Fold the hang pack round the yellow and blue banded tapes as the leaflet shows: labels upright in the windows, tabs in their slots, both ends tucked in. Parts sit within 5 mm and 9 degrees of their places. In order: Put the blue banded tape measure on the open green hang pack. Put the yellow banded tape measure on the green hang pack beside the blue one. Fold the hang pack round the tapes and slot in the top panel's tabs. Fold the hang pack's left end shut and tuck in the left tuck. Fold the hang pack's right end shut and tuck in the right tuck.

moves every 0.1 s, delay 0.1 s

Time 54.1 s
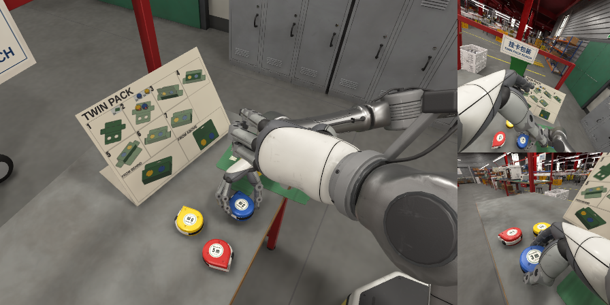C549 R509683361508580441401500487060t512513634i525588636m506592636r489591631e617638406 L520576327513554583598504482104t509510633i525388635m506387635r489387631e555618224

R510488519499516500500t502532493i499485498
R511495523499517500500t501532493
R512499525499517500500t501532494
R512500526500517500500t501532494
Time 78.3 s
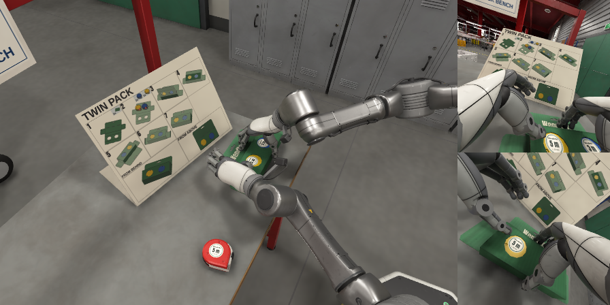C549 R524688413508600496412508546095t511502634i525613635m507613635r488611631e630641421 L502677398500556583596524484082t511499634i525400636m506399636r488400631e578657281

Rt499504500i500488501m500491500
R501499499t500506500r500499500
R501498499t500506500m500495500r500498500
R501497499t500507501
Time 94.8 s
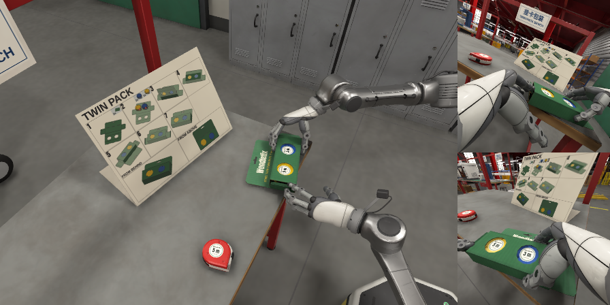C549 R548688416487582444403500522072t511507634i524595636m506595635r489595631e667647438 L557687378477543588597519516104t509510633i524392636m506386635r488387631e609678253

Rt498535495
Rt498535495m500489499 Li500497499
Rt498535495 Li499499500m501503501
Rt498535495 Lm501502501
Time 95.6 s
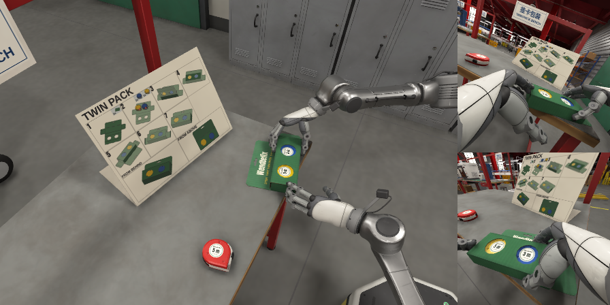C549 R548688416488582444402500522073t511506634i525596636m507595635r489595631e667648438 L557687377482546587598519510096t509505634i525391636m508395636r488390631e607677252

R500500498i500501500m500501500r500501500 L488497483485510496500i500503500m499501500r500505500
R503498507t500500501i500501500m500501500r500501500 L481497491484510495500t500501500e448470490
R506496518t500499500i500502500m500502500r500503500 L476497498484509495500t500494501i500502500m500503500e444464500
R509494530500501500500t499494500i500506500m500506500r500507500 L472497502484509495500t500499500i500498500m500501500e446461506
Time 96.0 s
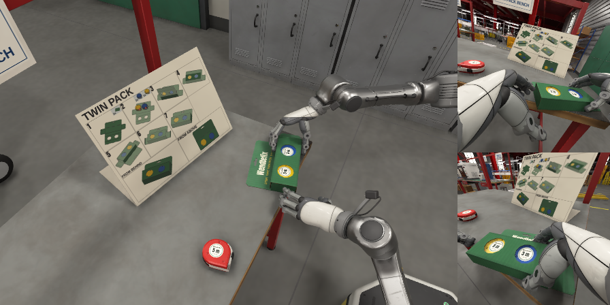C549 R548688418488582444402500522077t511504634i525598636m507597635r489597631e668647438 L551687371498565576599512492091t510503634i525395636m506396635r488395631e591668244

R511492536t499492499i500509500m500509500r500510500 L472497504484509495500i500501500e449459511
R512489539t498490499i500511500m500510500r500511500 L477497508485507496500t500503499m500498500e457463518
R511486539t498490499i499505500m500510500r500509500 L482498514488505496500m500499500e468469524
R509486533i499504499r499507500 L493499522493504498500e482482530
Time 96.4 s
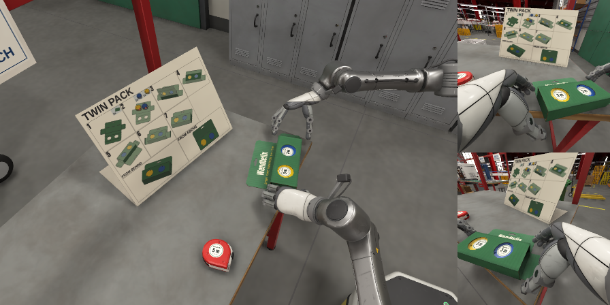C549 R553685434487582444403500523098t510495634i525610636m507607636r489608631e672642443 L540687374511579560598503479089t510501634i524396636m507397635r488395631e570652248

R507486526 L503500529i500500499e494495533
R505490515501501500500 L507501530499500500500
L507500527
L505500516
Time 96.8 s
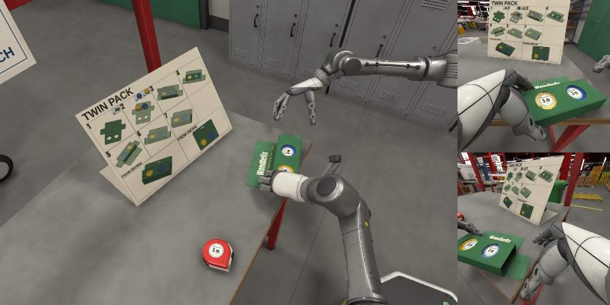C549 R555680443486582444403500524104t509490633i524607636m507612636r488613631e673636447 L541688386514582556597500476089t510502633i525397635m507396635r488395631e566648261

R500499498
hold
hold
hold
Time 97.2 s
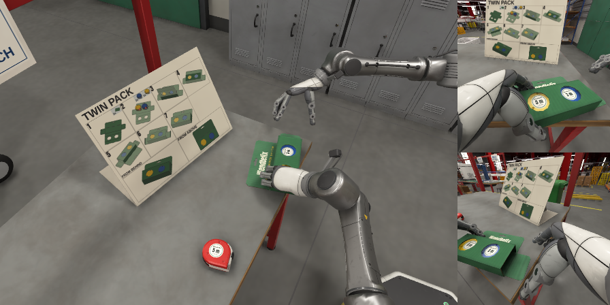C549 R555680443487582445403500524104t509490633i524607636m507612636r488613631e673636447 L542688389513582556597500477089t510502633i525396635m507396635r488395631e567649266

hold
hold
R500499499
hold
hold
R501499498
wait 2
Lt501495500i500505500m500503500r500503500
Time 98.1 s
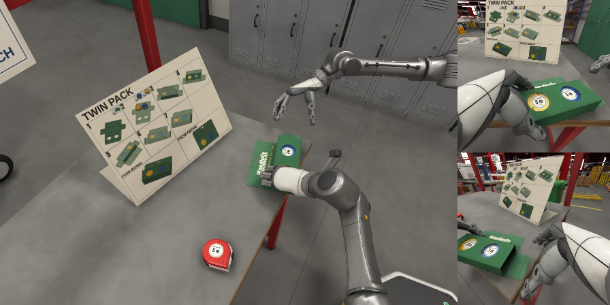C549 R555681443487582445403500524104t509490633i524607636m507612636r488613631e673636447 L542688389513582556597500477089t510502633i525396635m507396635r488395631e567649266

R500500499 L500500499t501492501i500508501m500507500r500507500
Lt502490501i500511501m500510500r500509500
Lt501495500i500506500m500510500r500511500
Lt500502500i500499500m500501500r500505500
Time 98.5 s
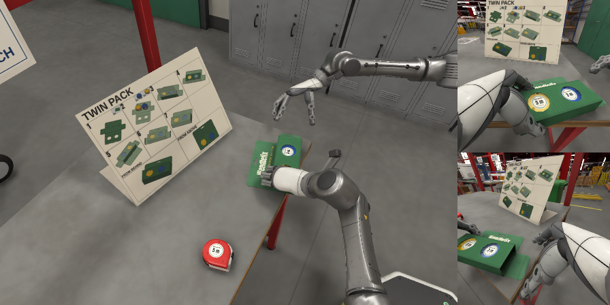C549 R555681443487582444403500524104t509490633i524607636m507612636r488613631e673637447 L542688389513582556597500477075t511495634i525403636m506404636r489402631e567649266

Lt500488500i500504500m500502499
Lt501473498i500512500m500505499r500501500
R503499498 Lt502463495i499519499m500509499r500503500
R512500493498504501500 L498499500500504500500t502465495m500510499r500504500
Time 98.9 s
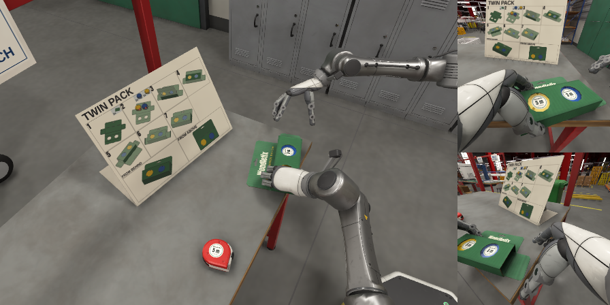C549 R555681443487582445403500524104t509490633i524607636m507612636r488613631e673637447 L542688389513582556597500477073t511493634i525404636m506404635r489404631e567649266

R522501487495509503500e532509499 L496498502500509500500t502464495i499521499m500513499
R531503482493513504500 L495499502500512500500t502464495r500505500
R537505479491515505500 L495499502500513500500t502464494
R539505477491515505500 L493499501500513500500t502464494
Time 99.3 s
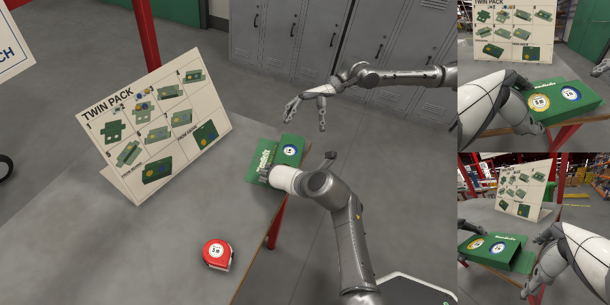C549 R565682438475577442407498538104t509490633i524607636m507612636r488613631e686640446 L540688390520582553593500464072t511493634i525404636m507405635r489405631e564646265

R538506476491515505500 L493499502501513500500t502464494
R537506476491515505500 L493500502501513500500t502464494e484476504
R536506476491515505500 L493500502500513500500t502464494e484473506
R535507478491515505500 L493500502500513500500t502464494
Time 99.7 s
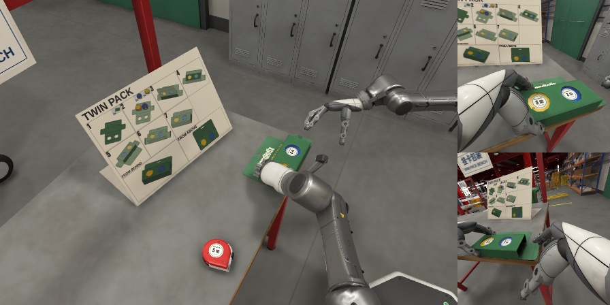C549 R580684428456567441419498558104t509490633i524607636m507612636r488613631e709653434 L538688392530582549584500446072t512492634i525404636m507405635r489405631e558637265

R532510480491514505500 L493500502500513500500t502464494
R521516486494509503500 L494500501500512500500t502464494
R509521493 L495500501500511500500t502464494
R502515497 L496500501t502464494
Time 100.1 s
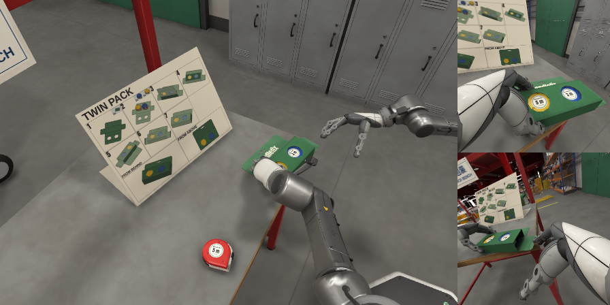C549 R591689422442559443430500571104t509490633i524607636m507612636r488613631e724664412 L536689393539582542573500432072t512492634i525404636m507405635r489405631e552626269

R501505499 Lt502464494
Lt502464494
Lt502463494
Lt502464494
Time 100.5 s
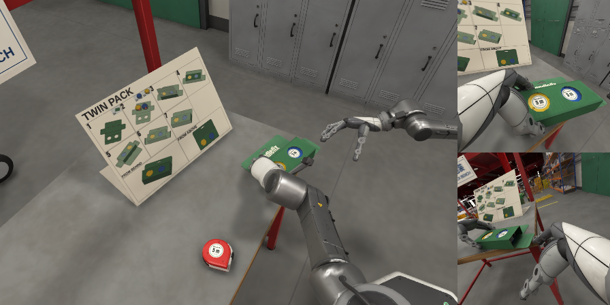C549 R591692422442559443430500571104t509490633i524607636m507612636r488613631e724665411 L535689393540582541571500429071t512493634i525405636m507405635r489405631e550621271

Lt502464494
R498500498 Lt502464494
R493503495500499501500 Lt502464494
R489505492499499501500 Lt502464494
R489503491 Lt502465495i498520499m499511499r499504500
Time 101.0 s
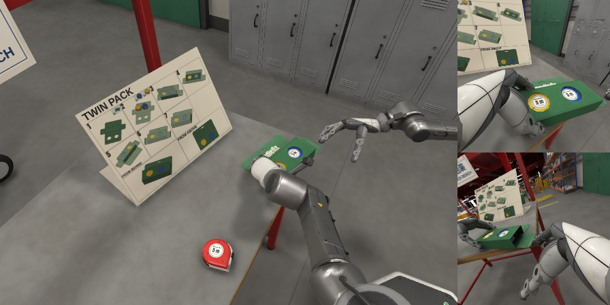C549 R589693420443558442429500570104t509490633i524607636m507612636r488613631e723666411 L535689393540582541571500429072t512493634i525405636m507405635r489405631e550621271

R490501490 Lt502466496i498519499
R491499489501500499500 Lt502467496
R492497490504499496500 Lt502467496i499518499
R494496493508499492500i501505498 Lt502465495i499519499
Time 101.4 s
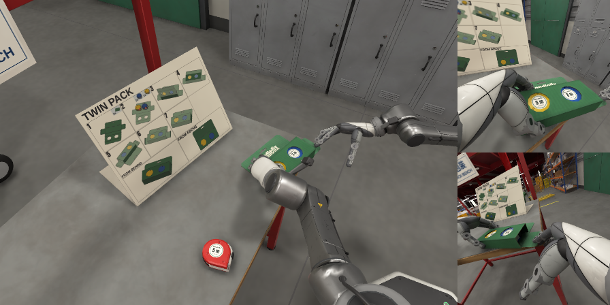C549 R585694417443559442429501570104t509490633i524608636m506613635r488613631e718669408 L535688393540582541571501429072t511493634i525405636m506405635r489405631e550621271

R496496495511499489500i501506498 Lt503464495i499520499
R497495496512499487500i500507498 Lt503463494m500512498
R497495496512498486500i500507498 Lt502463494
R497495496512498486500i499506498 Lt502463494
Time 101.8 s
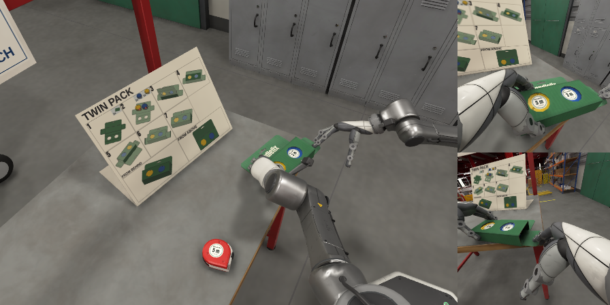C549 R584693416455576452429502570104t509490633i526611635m505613635r488613631e712671409 L535688393540582541571501429072t511493634i525405636m506405635r489405631e550621271

R496495495513498487500 Lt502463495
R496496495513498487500m503499500 Lt502463495r500504500
R496496495512498486500 Lt502463495
R496496495512499486500m504499500 Lt502463494
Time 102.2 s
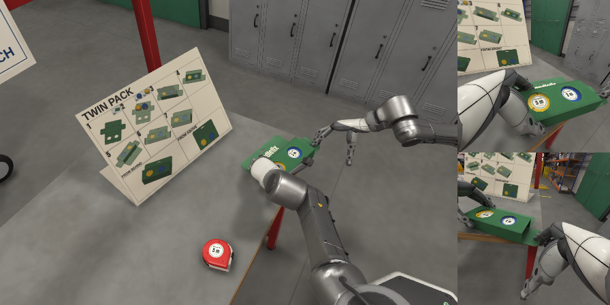C549 R583692415472590467428503570104t509490633i525615634m504613635r488613631e703670413 L535688393540582541571501430072t511493634i525405636m507405635r489405631e550621271

R496496495512499486500i499500500 Lt502463494
R496496494512498486500m505499500 Lt502463494
R496497494511498486500i499499500 Lt502463495
R495497494511498485500 Lt502463495
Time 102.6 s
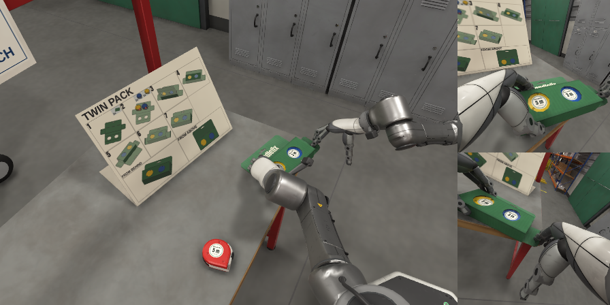C549 R582691414491598484429505571104t509490633i525615634m506613635r488613631e690668417 L535688393540582541571500430072t511493634i525405636m507405635r489405631e550621271

R494496494511498485500i500498501 Lt502463495
R493495493510499486500 Lt502463494
R495496494507499489500 Lt502463494
Rm501500500 Lt502463494
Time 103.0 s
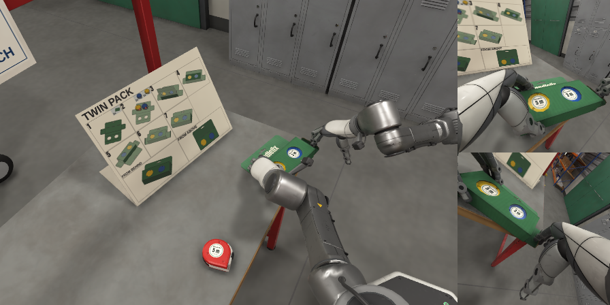C549 R580690413512599499431509571104t509490633i524613635m508612635r488613631e674666419 L535688393540582541571500429072t511493634i525405636m507405635r489405631e550621271

Lt502463495
R500499498 Lt502463495
R500499498 Lt502463494
Lt502463494
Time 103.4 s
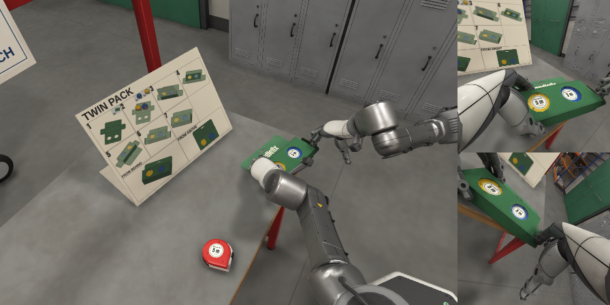C549 R580689413515599500431510571104t509490633i524613635m507612635r488613631e671665419 L535688393540582541571500429072t511493634i525405636m507405635r489405631e550621271

Lt502463494
R502499499499499504500 Lt502463495
R504498501497499511500 Lt502463495
R506496503495499516500m501501500e534503504 Lt502463494
R508495504494499518500m501501500 Lt502463494
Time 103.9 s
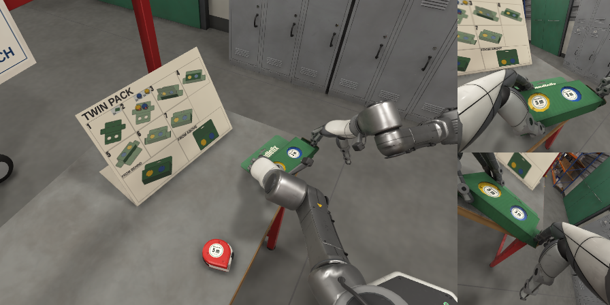C549 R580689413507600498430506571104t509490633i524613635m507612635r488613631e675666419 L535688393540582541571500429072t511493634i525405636m507405635r489405631e550621271

R510497506495500518500 Lt502463494
R513500510495501518500 Lt502463495
R515506512494502518500m499500500 Lt502463495
R514512510494503518500 Lt502463494
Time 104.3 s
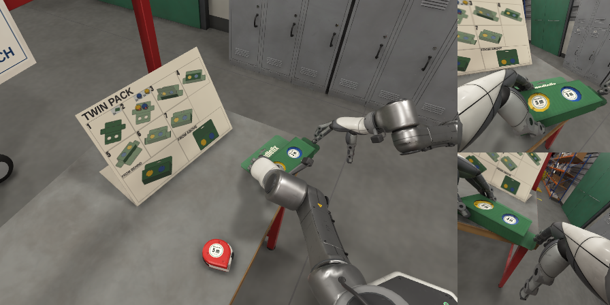C549 R583688416481598491430493571104t509490633i524613635m508613635r488613631e694668418 L535688393540582541571500429072t511493634i525405636m507405635r489405631e550621271

R509517506495504518500 Lt502463494
R504520501495504518500 Lt502463494
R500519496494504518500 Lt502463495
R496514493494505518500 Lt502463495
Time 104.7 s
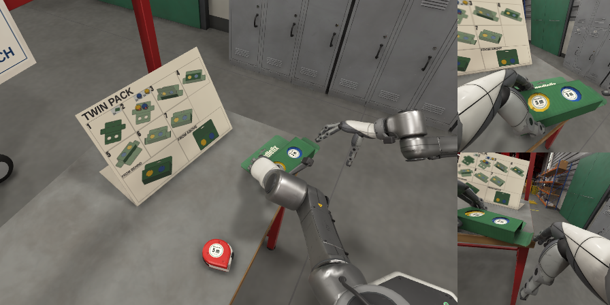C549 R586694418456588484437482575104t509490633i524613635m507613635r488613631e712671407 L535688393540582541571500429072t511493634i525405636m507405635r489405631e550621271

R494509491494506517500 Lt502463494
R494504491494506517500 Lt502463494
R494498492493506517500i501500500 Lt502463494
R494494493492506516500 Lt502463495
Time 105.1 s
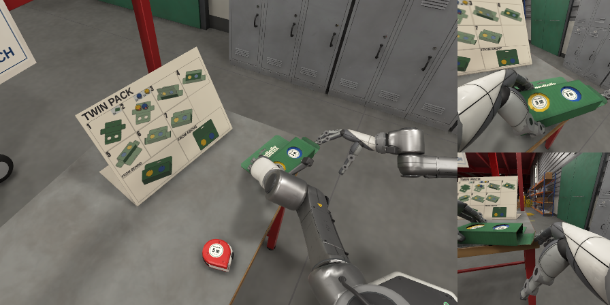C549 R583698415434572481448474581104t509490633i524613635m507613635r488613631e715678387 L535688393540582541571500429072t511493634i525405636m507405635r489405631e550621271

R494491493491505514500 Lt502463495
R494489493490502513500 Lt502463494
R494488493489501512500 Lt502463494
R494488493489500511500i501499500 Lt502463494
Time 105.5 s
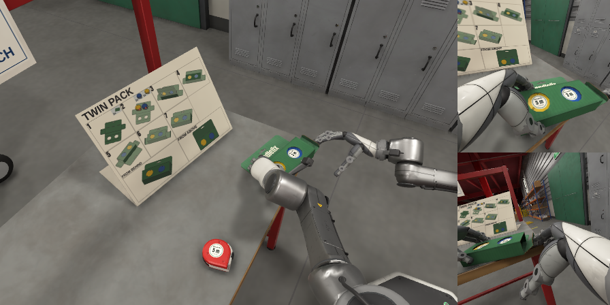C549 R579693412419553477459475588104t509490633i525613635m507613635r488613631e712681371 L535688393540582541571500429072t511493634i525405636m507405635r489405631e550621271

R494490492490500509500 Lt502463495
R495492493494500506500 Lt502464494
R496494495497500504500 Lt502463494
Lt501463494
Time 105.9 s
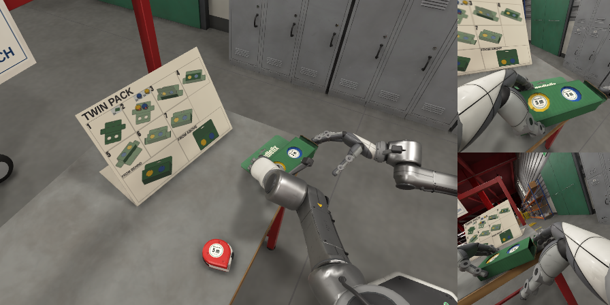C549 R576688409412538471462482591104t509490633i525612634m507613635r488613631e710682367 L535688393540582541571500429072t511493634i525405636m507405635r489405631e550621271

R500500499502500498500 Lt501463495
R501501499506500494500e500500510 Lt501463495
R500502499510500491500i499500500 Lt501463494
R499503498511500489500 Lt501463494
